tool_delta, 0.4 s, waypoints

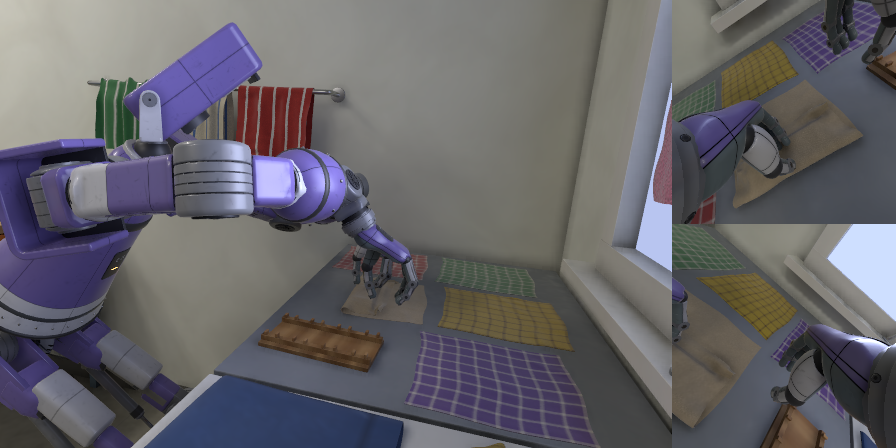R 114 299 782, 0 100 0, 99 0 -11, 34, tips 15 22 124, 21 71 125, 4 72 125, -13 71 121. L 91 342 962, -23 97 -5, -94 -21 27, 22, tips 15 -28 124, 21 -65 126, 4 -66 126, -13 -66 122. Base. Camera 1157, 1 21 98, 100 -6 0

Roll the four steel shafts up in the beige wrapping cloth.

R500500500500500500501t500499500i500501500m500500500r500500500 L499500504t500500500i500500500m500499500r500500500
